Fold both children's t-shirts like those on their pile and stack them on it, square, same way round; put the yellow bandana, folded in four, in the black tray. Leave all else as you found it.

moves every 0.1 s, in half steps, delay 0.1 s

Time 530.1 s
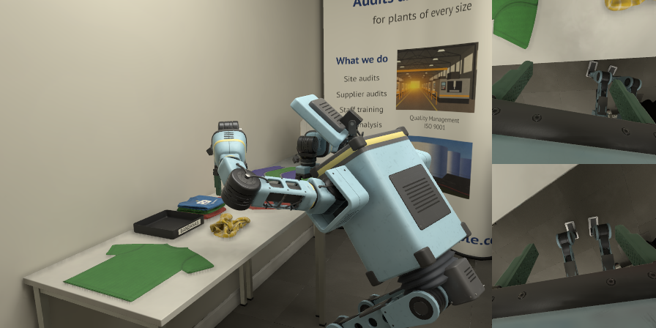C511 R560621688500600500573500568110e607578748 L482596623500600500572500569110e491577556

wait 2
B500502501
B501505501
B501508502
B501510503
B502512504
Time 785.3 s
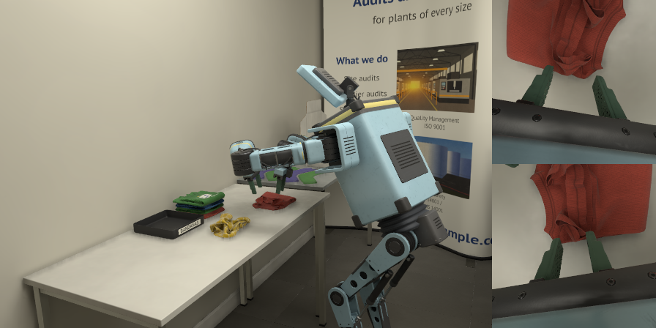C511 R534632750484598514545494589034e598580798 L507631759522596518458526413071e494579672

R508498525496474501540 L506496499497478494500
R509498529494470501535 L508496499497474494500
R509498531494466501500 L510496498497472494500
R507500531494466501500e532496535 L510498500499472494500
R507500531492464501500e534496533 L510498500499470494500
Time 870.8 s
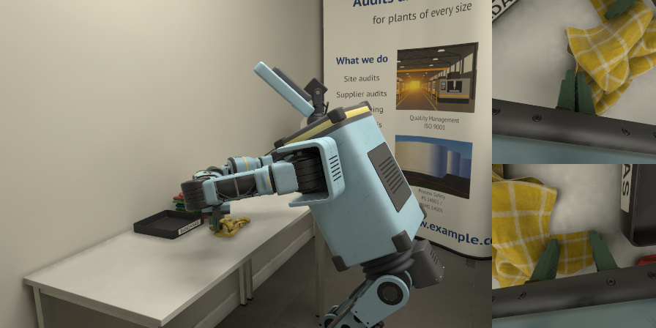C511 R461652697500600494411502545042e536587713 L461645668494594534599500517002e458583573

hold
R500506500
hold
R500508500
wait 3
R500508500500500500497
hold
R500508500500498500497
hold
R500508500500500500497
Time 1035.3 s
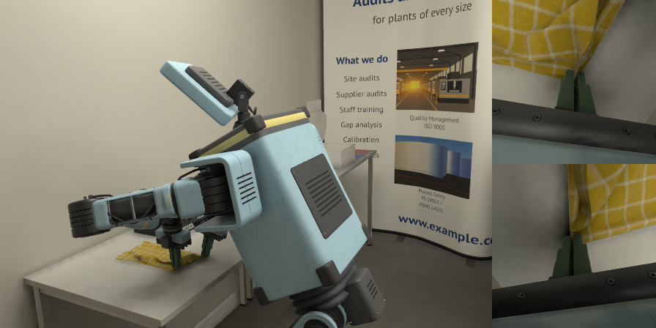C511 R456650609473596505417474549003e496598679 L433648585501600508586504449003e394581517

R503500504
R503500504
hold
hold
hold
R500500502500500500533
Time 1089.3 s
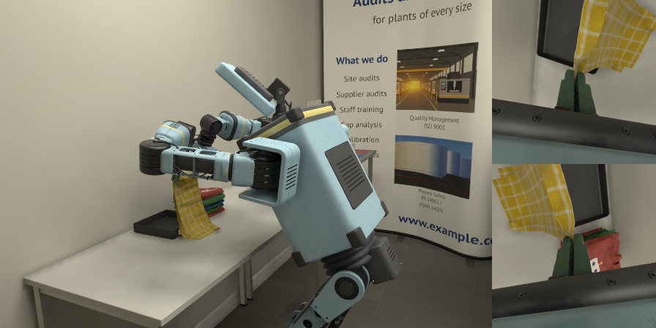C511 R439593697461591511421461547003e519555738 L421594669472591529579539453003e426554579

R474508516503500504500 L474508514501500504500e502500512
R474508516503500504500 L476508514501500504500e502500510
R476506512 L476508514503500504500e501502508
R480506511501500504500 L478506512
R482504511 L482504511502500502500
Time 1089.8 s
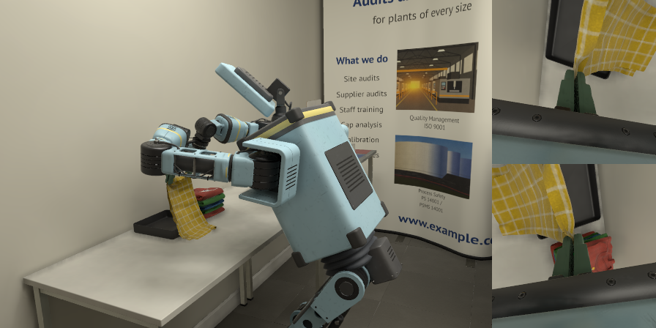C511 R432595701459590512422458546003e518557737 L414596673469590530578542454003e426555581

R483508509502500502500 L485506508
R485504507 L487504508500500502500
R489502506 L489504506
R493502505500500502500 L493502505
L496500503
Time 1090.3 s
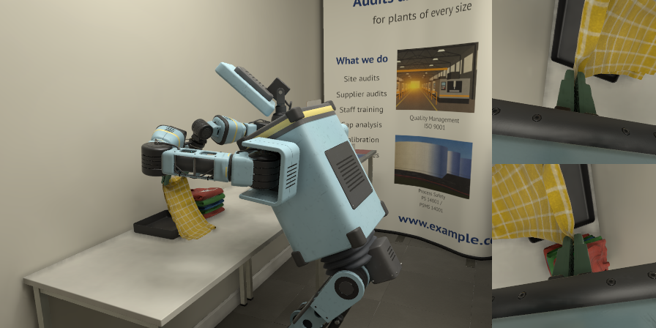C511 R428596703458590513422457546003e517558736 L411597675468590531578543454003e427556583

R500500500
hold
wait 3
R498500502 L498500500
R494500503 L494502503
R493502505 L493502505502500502500
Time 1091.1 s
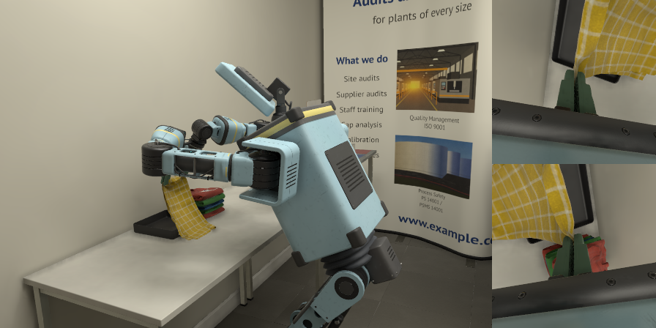C511 R427596704457589513423456546003e516558736 L410597676468590531578543454003e427556583

R491504506 L491504508
R487504508 L487504508
R484504511500500502500 L485506510
R484506511 L484506511500500502500
R484506513502500502500 L484506513
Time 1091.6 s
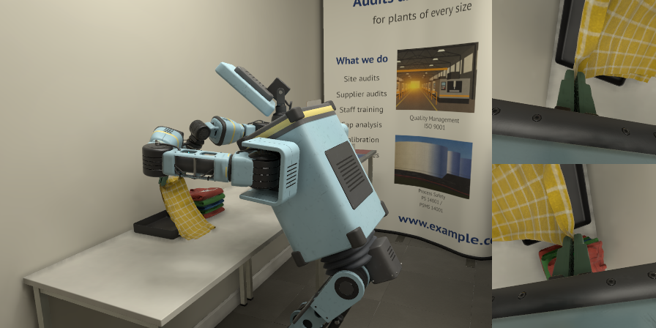C511 R424597706457589513423456546003e515559735 L407598678467589532577544455003e427557585

R484506511502500502500e497496496 L484506513
R482506511 L484506511502500502500
R482504511500500502500 L484506511
R482504511 L482506511500500502500
R482506513500500502500 L482506513500500502500
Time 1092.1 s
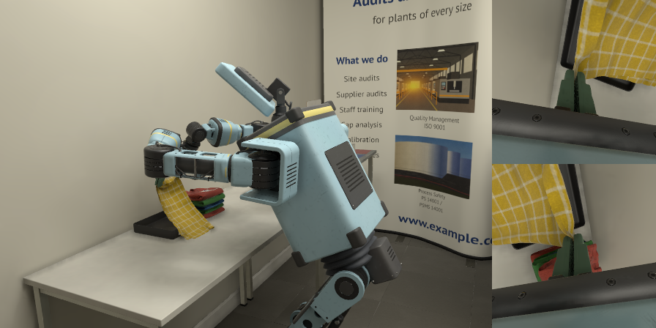C511 R420599709456588514423454545003e513559733 L402600681466588532577546455003e428559588

R482506513500500502500 L482506513
R482506511 L484506511
R482504511502500502500 L484506511500500502500
R484506511 L484506511
R484506513500500502500 L482506511
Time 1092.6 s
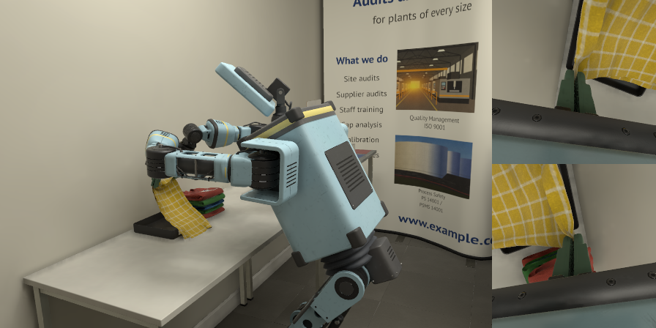C511 R415600712455588515424453545003e511560731 L398602684465588532576547455003e429560591

R482506511 L482506513502500502500
R482506511 L484506513
R482506511 L484506511e505498515
R482504513502500502500 L482506511
R484504511 L484504511
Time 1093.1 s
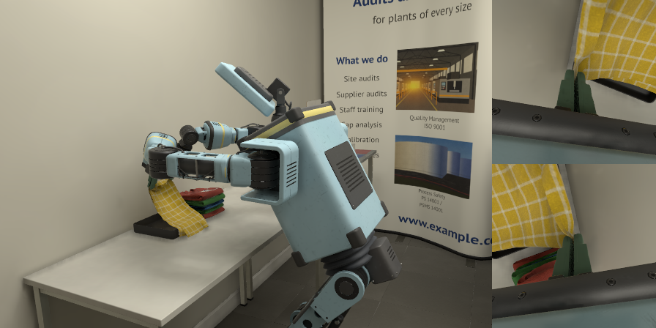C511 R410602715454588515424453545003e509561729 L393603687464587533576548456003e430561595

R485506508500500502500 L485506510
R487504508 L487504508
R489502508 L489504508
R491502506 L493502505
R492502503 L494502503
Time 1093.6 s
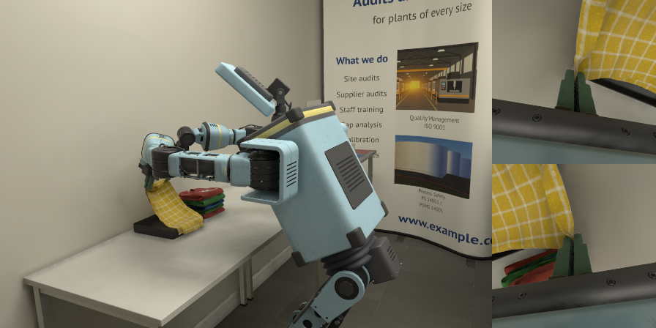C511 R406603718453587515425452545003e507562726 L389604690464587533576548456003e431562598

hold
hold
L500500502
hold
L500500500
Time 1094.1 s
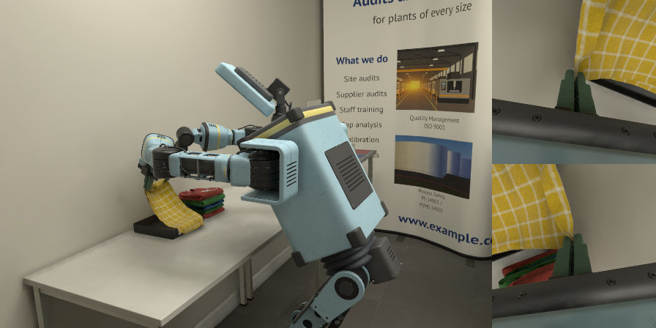C511 R406604718453587515425452545003e507562726 L389605690464587533576548456003e431562599

hold
R498496502 L498496500
R496490503 L496490503
R496488503 L496488503
R496488503 L496488503
R496488501 L496488503
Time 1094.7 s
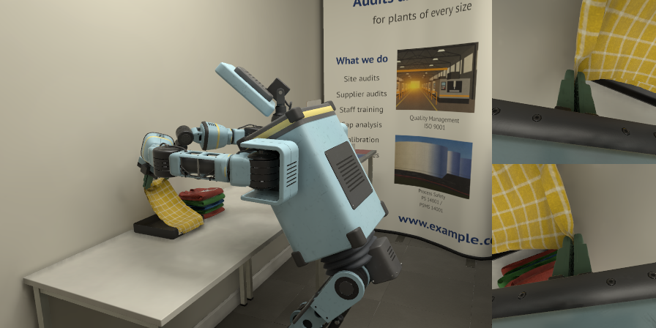C511 R405602718453587515425452545003e506561725 L388603690464587533576548456003e432561600

R496488501 L496488503
R496488503 L496490503
R494488503 L494490503
R494488501 L494490503
R496490503 L496488503
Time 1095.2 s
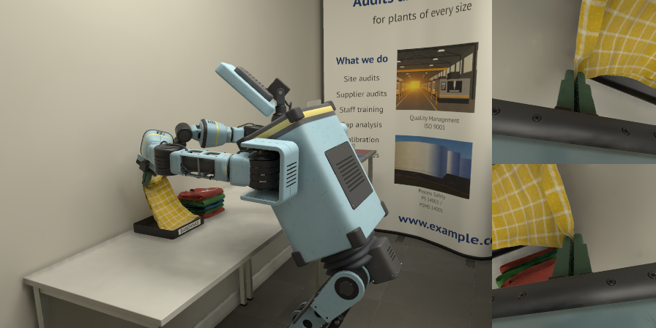C511 R404599719453587515425452545003e505560724 L387600691464587533576548456003e433560601

R496490503 L496488501
R496492503 L496492503
R498510500 L498512500
R500534498 L500534498
R499556496e501520504 L499554496
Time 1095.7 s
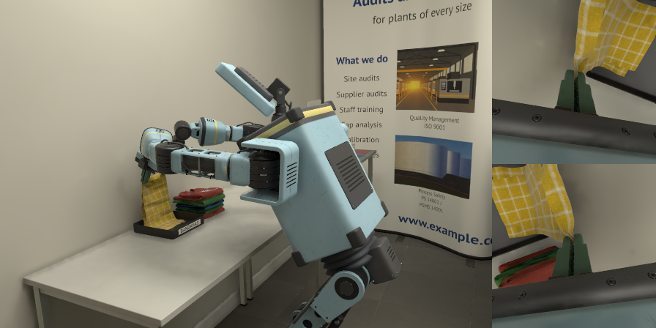C511 R403599719453587515425452545003e504561723 L386600691464587533576548456003e433561602

R499560496 L499560496
R502540498 L499540496
hold
R500498500 L502498500
L502500500
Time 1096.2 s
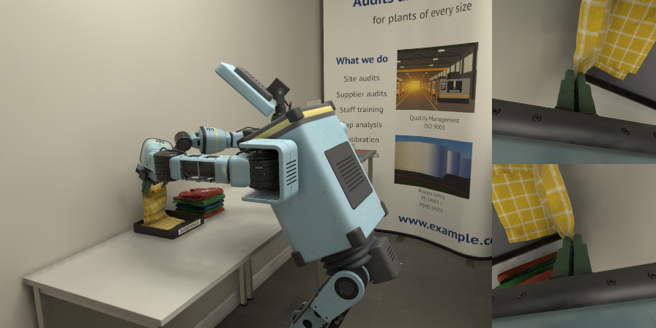C511 R403608719453587515425452545003e505564724 L386609690464587533576548456003e432565600

hold
hold
hold
R498500500 L498500500
hold
L500502500
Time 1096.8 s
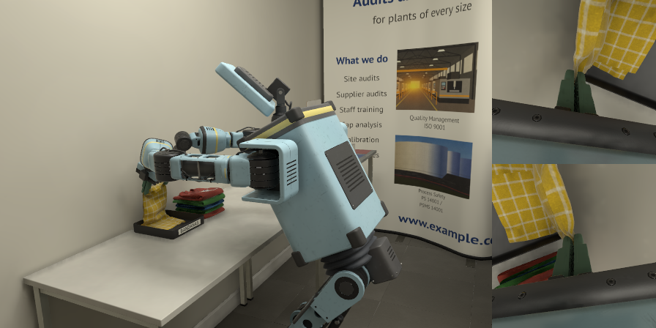C511 R403608719453587515425452545003e505564724 L386609690464587533576548456003e432565600

hold
hold
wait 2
R502502498 L502502498
R506504497 L504504497
R507508495500500498500 L507508495500500498500
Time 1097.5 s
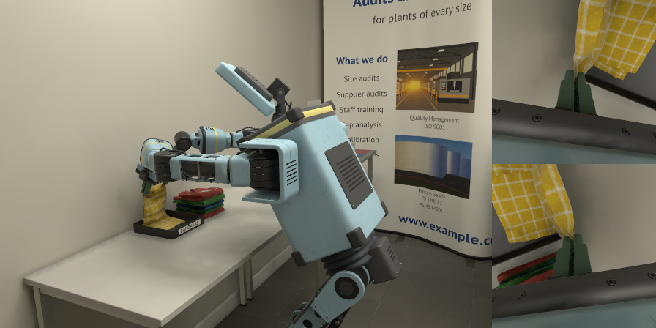C511 R403609718453587515425452545003e505564724 L386610690464587533576548456003e432565600

R509512494499500496500 L509510494e496496490
R513516490499500496500 L511512492497500496500
R515518490499502496500 L513512490
R516520489499502494500 L516518489497500496500
R518522487499500494500 L516520487497500494500
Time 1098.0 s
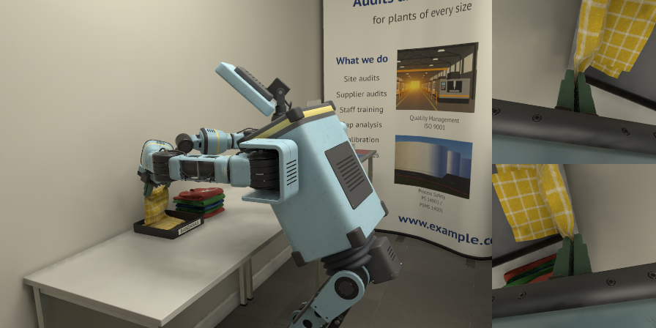C511 R406612716456589515423454545003e506566725 L389613688466588532577546455003e431566597

R518522487499500494500 L516520487497500494500
R518522487497500494500 L518520489497500496500
R518522487497502494500 L518520489497500496500
R518524487499502494500 L516520489497500494500
R518524487499500494500 L516522487497500494500
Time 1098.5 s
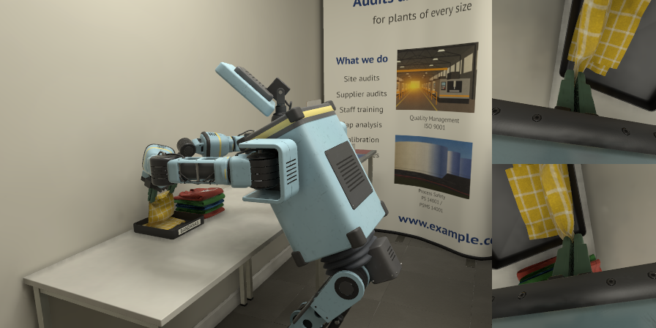C511 R411618713461591514422459547003e507569726 L394618685470591530579541454003e430568595

R518524487499500494500 L516522487497500494500
R520522487499500494500 L516522487497500496500
R520522487499500494500 L518520489497500496500
R520524487497500494500 L518522487497500494500
R520524487497502494500 L520522487497500494500
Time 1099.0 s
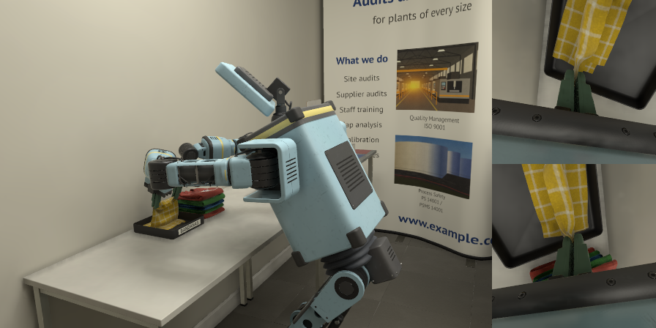C511 R416625709466593513420464547003e508571728 L398624682474593527580537453003e429571592

R518522487499502494500 L518522487497500496500
R518522487499500494500 L518522489497500496500
R518524487499500494500e502504502 L515522490497500494500
R516526489499500494500e502504502 L513524490497500494500
R515524490499500494500 L511524492497500496500
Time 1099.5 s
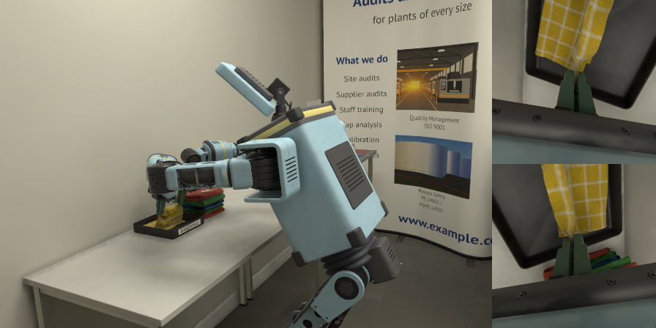C511 R421631706471595512418469548003e509573728 L403630679478594525582532452003e428574590

R513526490 L507526495497500496500
R511526492499502496500 L506524499497500494500e503504506
R509528494497502494500 L504526499497500494500
R508526497497500494500 L502524500497502496500
R506526497499500496500 L502526500497502496500
